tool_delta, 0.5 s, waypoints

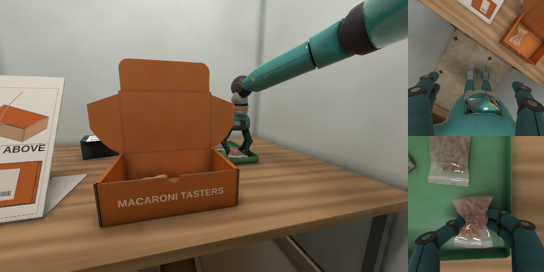R 118 177 597, -4 99 17, 97 -1 24, 36, tips 0 -26 145, 12 27 146, -12 27 146. L -202 -166 59, 0 100 0, 72 0 69, 126, tips 0 75 145, 12 -74 147, -12 -74 147. Base. Head -44 11. Camera 205, 0 20 98, 100 0 0

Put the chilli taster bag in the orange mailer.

R517515423500500500481t500504499i500495500m500496499 L500500500 E500500
